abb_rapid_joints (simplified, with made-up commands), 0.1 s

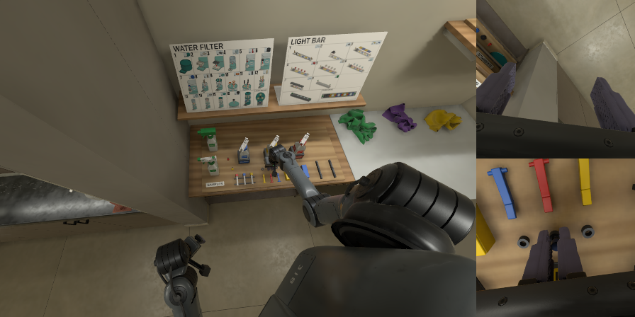R joints -3 6 36 65 -15 -64 22, 311 -485 899, 2 -1 -100, 70 72 1, 12. L joints -10 7 -30 120 2 -107 29, 310 90 1148, 0 0 -100, 0 100 0, 94. Torso joints 774. Base. Head -50 65. Camera 199 -47 1886, 28 -33 -90, -77 -64 0
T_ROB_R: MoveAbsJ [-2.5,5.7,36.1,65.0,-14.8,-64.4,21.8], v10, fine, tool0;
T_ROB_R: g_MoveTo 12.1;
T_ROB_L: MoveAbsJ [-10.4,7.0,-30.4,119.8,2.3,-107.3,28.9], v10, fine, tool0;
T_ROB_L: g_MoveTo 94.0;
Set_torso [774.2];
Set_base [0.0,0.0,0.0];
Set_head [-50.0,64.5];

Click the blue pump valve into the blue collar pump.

T_ROB_R: MoveAbsJ [-4.9,0.7,39.6,76.9,-17.4,-68.6,23.0], v500, fine, tool0;
T_ROB_R: g_MoveTo 0.0;
Set_base [0.0,-0.1,0.0];
